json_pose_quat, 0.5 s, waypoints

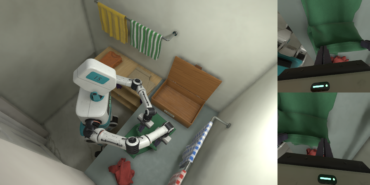R 521 -263 944, -23 -24 -94, 72 -70 1, 4. L 395 -146 942, -24 -24 -94, 73 -69 -1, 4. Base. Camera 319 -586 2303, 4 51 -86, 100 0 5
{"right": {"position": [0.521, -0.263, 0.944], "rotation": [0.068, 0.908, 0.383, -0.156], "gripper": 0.004}, "left": {"position": [0.395, -0.146, 0.942], "rotation": [0.064, 0.905, 0.390, -0.158], "gripper": 0.004}, "base": [0.000, 0.000, 0.000]}

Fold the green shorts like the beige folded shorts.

{"right": {"position": [0.483, -0.306, 0.894], "rotation": [0.126, 0.876, 0.369, -0.283], "gripper": 0.002}, "left": {"position": [0.355, -0.186, 0.892], "rotation": [0.120, 0.871, 0.378, -0.291], "gripper": 0.000}}
